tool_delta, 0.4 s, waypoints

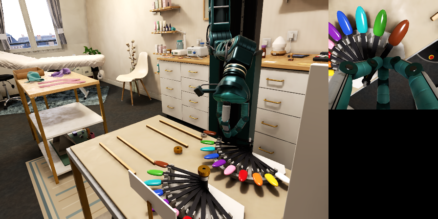R 170 289 550, -5 99 -10, 54 11 84, 0, tips 0 -9 152, 6 3 153, -6 4 152. Base. Camera 377, -2 35 93, 100 6 0

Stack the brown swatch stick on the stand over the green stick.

R500501510499500501500t500508496i489493493m510494493
